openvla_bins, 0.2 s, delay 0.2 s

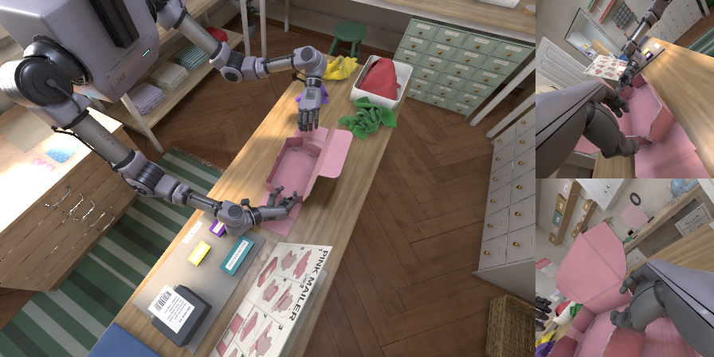R 73 52 896, 46 -69 57, 89 39 -24, 20, tips 20 23 124, 23 73 125, 5 44 72, -11 40 65, -27 38 58. L 151 -219 966, 11 72 69, 33 -68 66, 50, tips 15 -14 124, 23 -79 125, 5 -79 125, -14 -80 122, -35 -80 109. Base. Camera 1669, -2 -50 -87

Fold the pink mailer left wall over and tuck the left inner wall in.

128 128 128 128 128 128 76 128 128 128 128 128 128 128 128 128 128 128 128 128 128 128 134 131 142 133 136 124 135 128 128 128 128 128 128 128 128 128 128 128 128 128 128 128 128 128 128
